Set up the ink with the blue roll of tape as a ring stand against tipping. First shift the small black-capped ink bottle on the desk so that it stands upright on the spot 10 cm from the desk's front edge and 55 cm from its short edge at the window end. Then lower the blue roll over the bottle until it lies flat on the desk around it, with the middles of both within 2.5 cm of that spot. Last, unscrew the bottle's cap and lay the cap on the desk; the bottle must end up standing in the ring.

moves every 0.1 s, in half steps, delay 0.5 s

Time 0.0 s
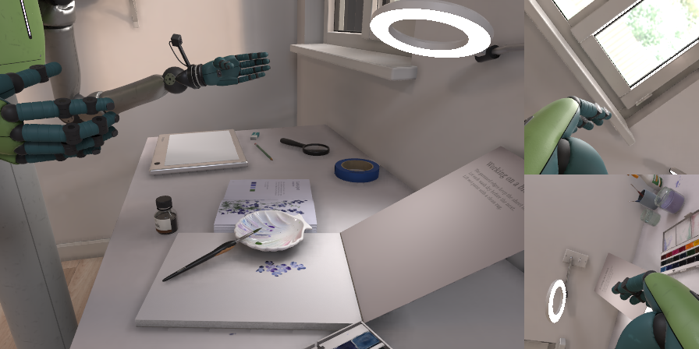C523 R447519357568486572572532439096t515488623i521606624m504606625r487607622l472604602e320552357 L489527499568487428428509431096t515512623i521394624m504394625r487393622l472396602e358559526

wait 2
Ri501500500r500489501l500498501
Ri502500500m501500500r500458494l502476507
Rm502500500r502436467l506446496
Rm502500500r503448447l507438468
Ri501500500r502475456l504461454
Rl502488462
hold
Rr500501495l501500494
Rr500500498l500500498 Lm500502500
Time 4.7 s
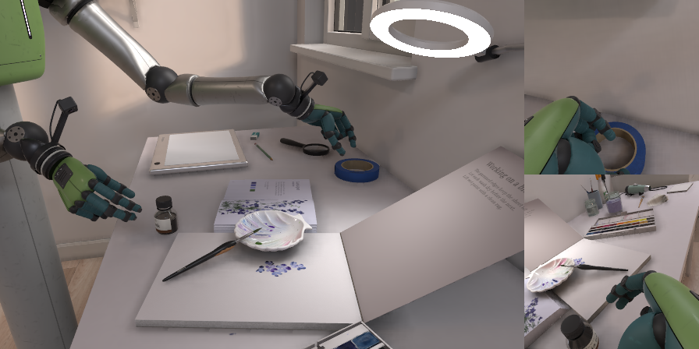C523 R435580409571564529538500407068t515505624i524588626m506588625r490540566l479539560e307554403 L550578475546585472435510425023t515479624i515427625m506457574r490460566l478461560e433539503

R518520509e523514477
R527530511e538520464
R535538514e550524457
R537534516e554522459
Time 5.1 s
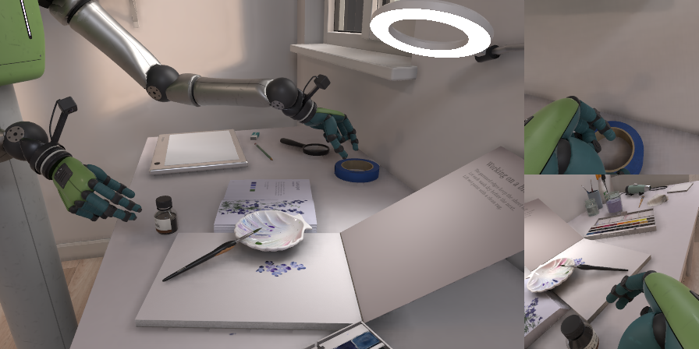C523 R435580408571564529538500407068t515505624i524588626m506588625r490540566l479539560e307554403 L550579474546584472435510425023t515479624i515427625m506457574r490460566l478461560e433539503

R537528516e552518467
R533522514e550514471
R527516511e544510470
R518510507e529506477
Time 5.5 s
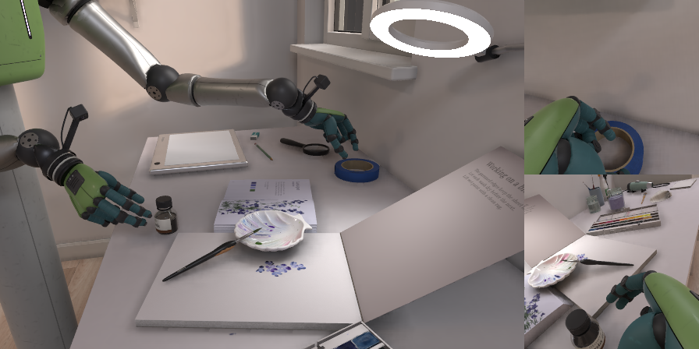C523 R441586411571564529538500407068t515505624i524588626m506588625r490540566l479539560e315558396 L550579474546584472435510425023t515479624i515427625m506457574r490460566l478461560e433539503

hold
hold
Rt500501500m500499500
Rt500505500i500496500m500495500
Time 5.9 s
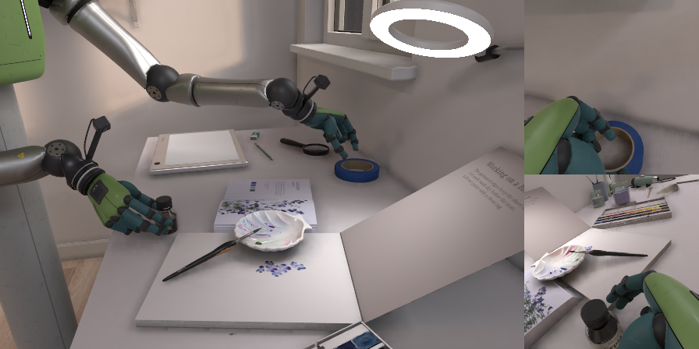C523 R448591414571564529537500407068t515505624i524588626m506588625r490540566l479539560e326561389 L550579474546584472435510425023t515479624i515427625m506457574r490460566l478461560e433539503

hold
Rt500505500i500496500m500495500
Rt500505500i500496500m500495500
Ri500496500m500495500
Rt500504500i500495500m500495500
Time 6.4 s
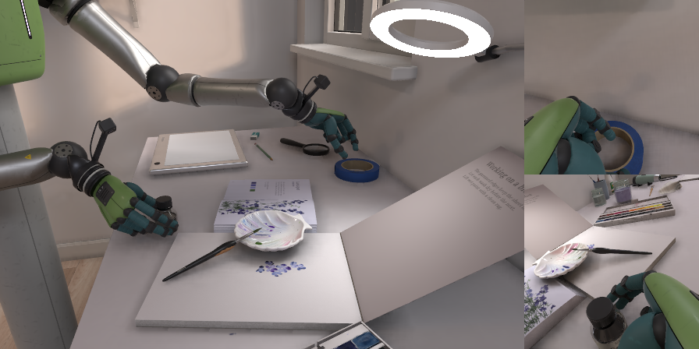C523 R449591414571564529538500407067t515506624i524588626m506588625r490540566l479539560e328561388 L550579474546584472435510425023t515479624i515427625m506457574r490460566l478461560e433539503

Rt500504500i500495500m500495500
Rt500504500i500495500m500495500
Rt500504500i500495500m500495500
Rt500504500i500495500m500495500
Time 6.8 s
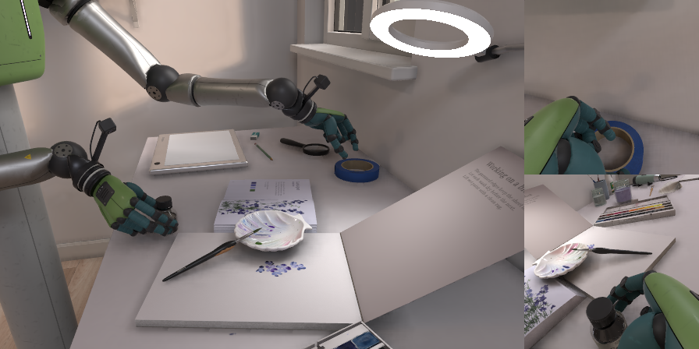C523 R449591414571564529538500407055t515512624i524582626m506581625r490540566l479539560e328561388 L550579474546584472435510425023t515479624i515427625m506457574r490460566l478461560e433539503

Rt500504500i500494500m501500500
Rt500499500i500494500
Ri500497500
Rt500506499i500497499m500496499r500500499l500500499
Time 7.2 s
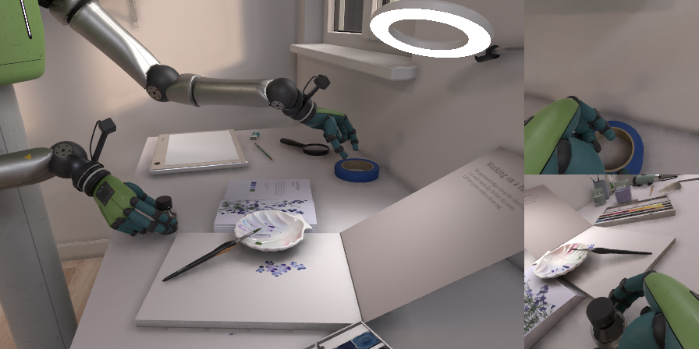C523 R449591414571564529538500407044t515516624i524576626m506575625r490540566l479539560e328561388 L550579474546584472435510425023t515479624i515427625m506457574r490460566l478461560e433539503

Rt501513498i499496499m499493498r500500497l500500497
hold
R500488500i499495499r500500497e507500488
R500468500m500494499r500500497l501501497e513502473
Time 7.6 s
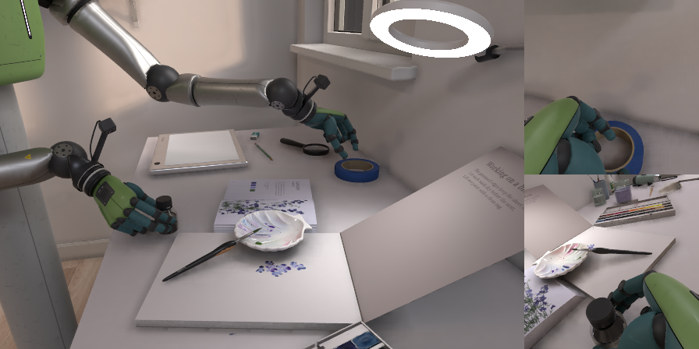C523 R449591414571564529538500407041t515517625i524571626m507574626r490540566l479539560e328561388 L550579474546584472435510425023t515479624i515427625m506457574r490460566l478461560e433539503

R497460520500496500500t500511498i500495499e522502465
R487468551500488500500t500511498m500493499r500500497e521502473
R482480575500484500500t500513498i500495499m500493498r500500497l500500498e512502497
R480492587500480500500t501514498i499494499m500492498l500500498e505502518
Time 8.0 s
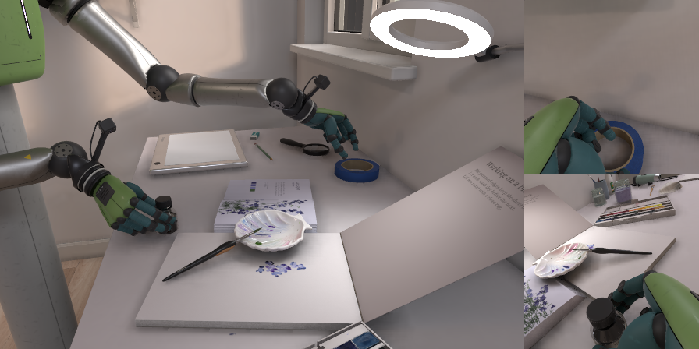C523 R449591414571564529538500407037t515519624i523571626m506572625r490540564l479539557e328562387 L550579474546584472435510425023t515479624i515427625m506457574r490460566l478461560e433539503

R481498593500478500500r500501497l500500498e503502526
R481500593500480500500l500501498e505502528
R482500585502482500500m500491497
R482502573500484500500
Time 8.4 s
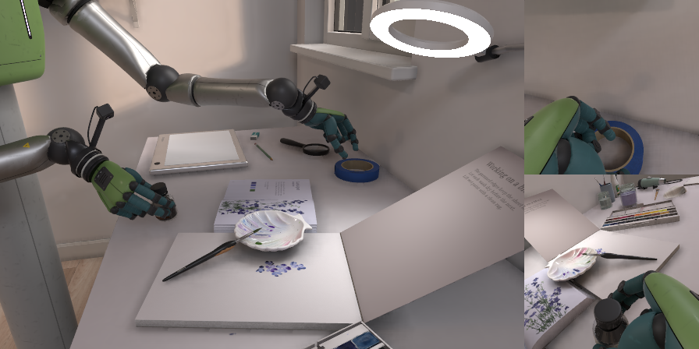C523 R447584422569564533543499410036t515520624i524570625m506572626r490540561l479540555e332562383 L550579474546584472435510425023t515479624i515427625m506457574r490460566l478461560e433539503

R487510553500488500500r500501499l500501499
R492522536500492500500
R497530516500496500500
R498532504m500492498r499502499e504500492
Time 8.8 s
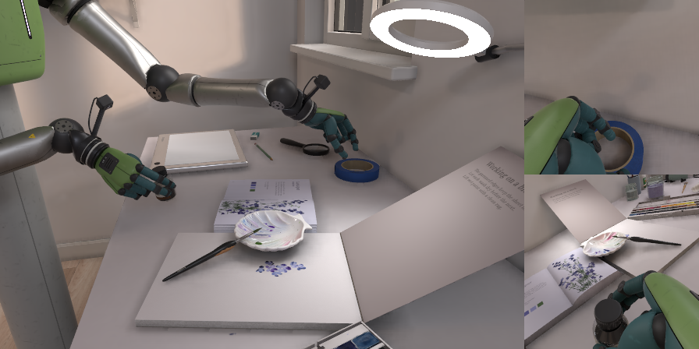C523 R443583443564564543556500417036t515520624i523570625m506572626r490541557l479541552e333562389 L550579474546584472435510425023t515479624i515427625m506457574r490460566l478461560e433539503

R500524500
hold
hold
Rt499514497
